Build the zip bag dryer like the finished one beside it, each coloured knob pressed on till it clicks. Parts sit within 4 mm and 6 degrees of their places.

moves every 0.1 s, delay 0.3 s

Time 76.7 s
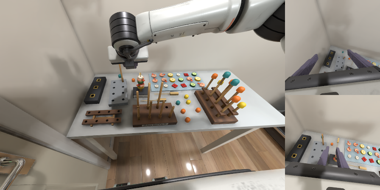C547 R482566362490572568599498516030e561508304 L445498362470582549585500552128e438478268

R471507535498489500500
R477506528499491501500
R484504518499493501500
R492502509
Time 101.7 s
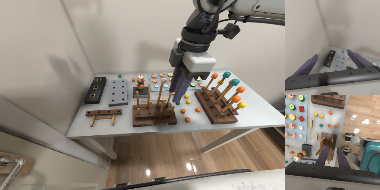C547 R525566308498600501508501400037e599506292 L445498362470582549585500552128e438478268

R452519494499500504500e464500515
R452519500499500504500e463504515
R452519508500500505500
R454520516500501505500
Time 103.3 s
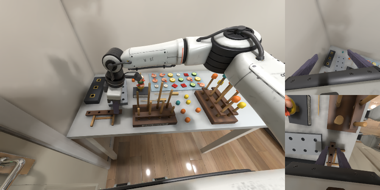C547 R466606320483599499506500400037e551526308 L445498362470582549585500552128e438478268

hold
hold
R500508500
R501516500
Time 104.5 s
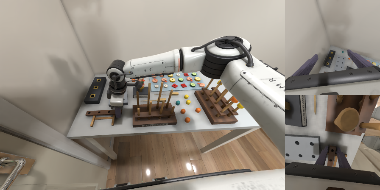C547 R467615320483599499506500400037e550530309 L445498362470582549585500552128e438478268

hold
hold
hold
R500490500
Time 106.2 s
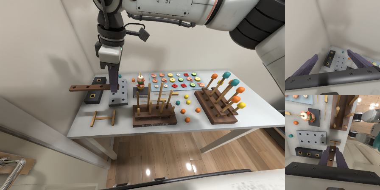C547 R475564321482598500506501400025e561506303 L445498362470582549585500552128e438478268

R551500504
R551501504
R552501504500499499500
R552501504e539505483
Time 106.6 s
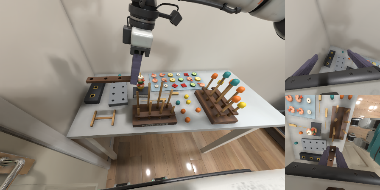C547 R497559323482598500506501400025e582507300 L445498362470582549585500552128e438478268

R551501504
R547502503
R533507502
R517510502
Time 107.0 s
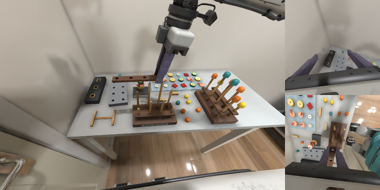C547 R520560325482598500507501400025e601511293 L445498362470582549585500552128e438478268

R506507501
hold
R500500500
hold
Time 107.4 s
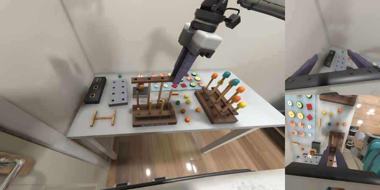C547 R532563325482598499507501400025e607514289 L445498362470582549585500552128e438478268

R500501500
R500503501
R501506502499499500500
R501508502
R500511501
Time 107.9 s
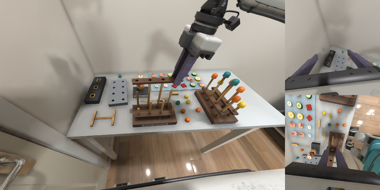C547 R533564326483598499507501400025e608514289 L445498362470582549585500552128e438478268

R499517500
R500521499
R500519499
R500515500
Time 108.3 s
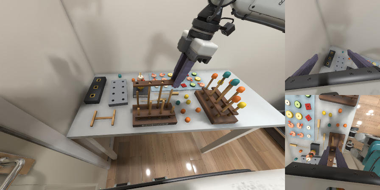C547 R533569326483598498508500400025e608517290 L445498362470582549585500552128e438478268

R500512500
R500510500
R500516500
R500523500e502506500
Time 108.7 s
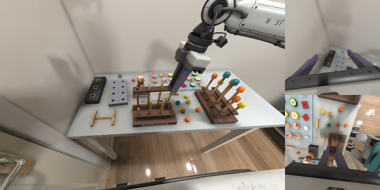C547 R533576326483598498508500400025e609520290 L445498362470582549585500552128e438478268

R500527500
R500527500
R500528501
R500528500
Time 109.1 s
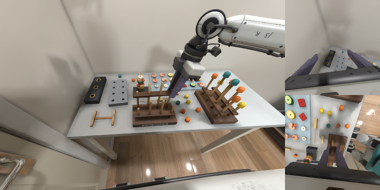C547 R533586326483598498508500400025e610523290 L445498362470582549585500552128e438478268

R500525500
R500521500
R500515500
R500509500
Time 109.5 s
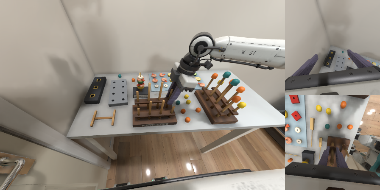C547 R533598326483598498508500400025e610528291 L445498362470582549585500552128e438478268

R500504500
R500501500
hold
hold
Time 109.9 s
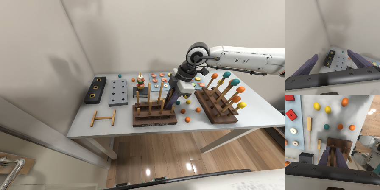C547 R533602326482598499508500400025e610530291 L445498362470582549585500552128e438478268

R500500500500500500510
R500500500500500500508
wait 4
R500499500500500500504
hold
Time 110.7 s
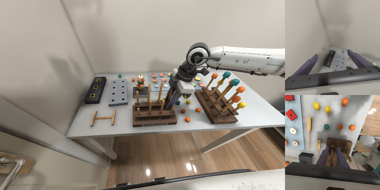C547 R533603326482598499508500400033e610530291 L445498362470582549585500552128e438478268

R500495500
R500487500
R509481500501499498503
R523480499501497495500e508489491
R536488498501495493500e512491487
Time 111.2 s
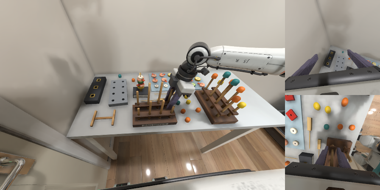C547 R533601326482598499508500400037e610529291 L445498362470582549585500552128e438478268

R545503498501493491500e516499484
R549514499502492490500e517504483
R550517499502492490500
R549516499502492490500
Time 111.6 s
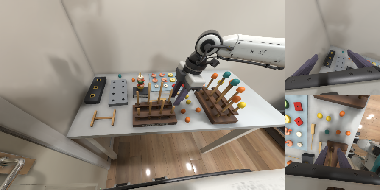C547 R545594326490600500514501401040e616526285 L445498362470582549585500552128e438478268

R549515498501493490500
R542513499501494491500
R531509499501495493500
R518505500501497496500
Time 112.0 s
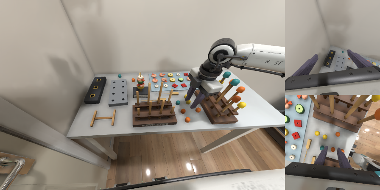C547 R564601325503600502525501403040e622529279 L445498362470582549585500552128e438478268

R506502500
hold
R500500500
R500500500
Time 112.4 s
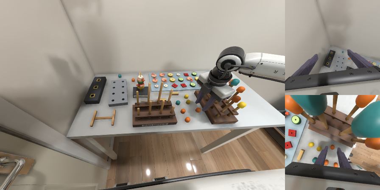C547 R578605325513599504532500405040e626531273 L445498362470582549585500552128e438478268

R500503500
R500507500
R500513501
R500517501500500499500
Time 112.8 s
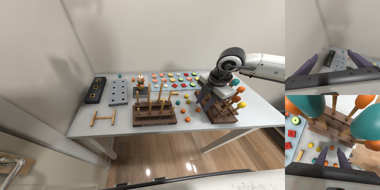C547 R578606325513599504532500405040e626531273 L445498362470582549585500552128e438478268

R500518500
R500515500
R500509500
R500503500
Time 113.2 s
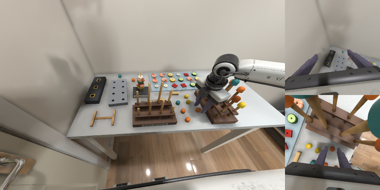C547 R578612325514599504532500405040e625533274 L445498362470582549585500552128e438478268

hold
R500500500500500500460
Re500496500
hold
hold
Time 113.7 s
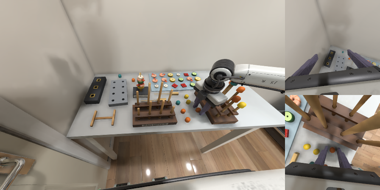C547 R578615325514599504532500405040e625534274 L445498362470582549585500552128e438478268

hold
hold
hold
hold
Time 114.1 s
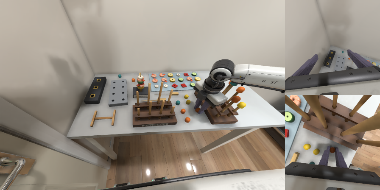C547 R578615325514599504532500405023e625533274 L445498362470582549585500552128e438478268

R500492500
R499482500
R493470500500499500500
R486462500500498500500
R476463501500497500500
R468467501500496500500
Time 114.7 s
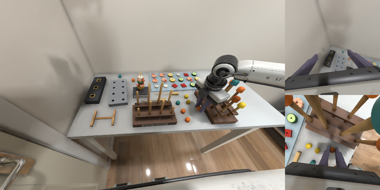C547 R577607325514599505532500405023e625531274 L445498362470582549585500552128e438478268

R465469501500495500500e480482521
R464469501499495500500e478480521
R464469501500495500500e476481520
R464469501500495500500
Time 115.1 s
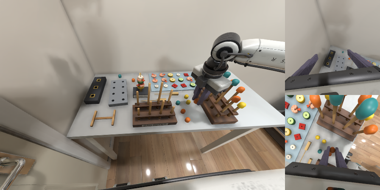C547 R564592325513599506538500408023e619525281 L445498362470582549585500552128e438478268

R464470501500496500500
R464470501500496501500
R465470501500495501500
R467473501500495500500
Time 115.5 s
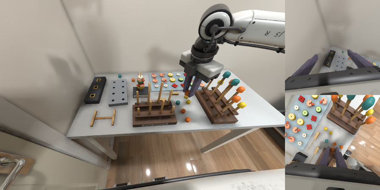C547 R548578326513599507545500411023e607516290 L445498362470582549585500552128e438478268

R477486501500497500500
R487499501
R495504501500499501500
hold
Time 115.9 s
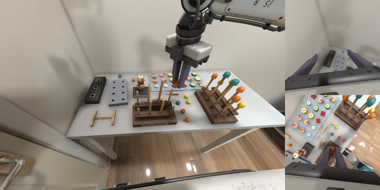C547 R535567326513599507550500414023e596510295 L445498362470582549585500552128e439478268

R500500500500500500500
hold
R501501500
R501506500
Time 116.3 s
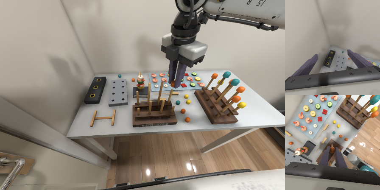C547 R533568326512599507551500414023e595510296 L445498362470582549585500552128e438478268

R501511501e501501500
R501513501
R500512500
R500510500
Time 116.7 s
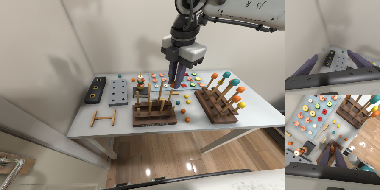C547 R533570326512599507551500414023e595511296 L445498362470582549585500552128e438478268

R500507500
R500504500
hold
hold
